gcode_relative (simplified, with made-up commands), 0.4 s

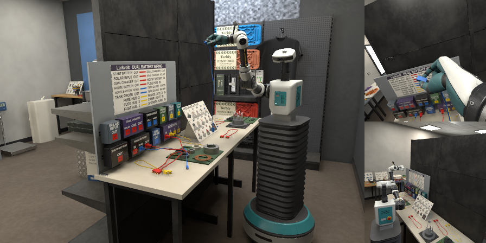R 583 -306 1575, 84 -34 -42, -18 -91 38, 2, tips 16 34 124, 16 58 125, 7 45 63, -10 43 55, -22 42 51. Base. Camera 2052 747 1453, -74 -64 -21, -65 76 -2

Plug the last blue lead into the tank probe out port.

G91 G1 X4.0 Y2.3 Z0.8 A0.2 B0.0 C0.6 S0.0
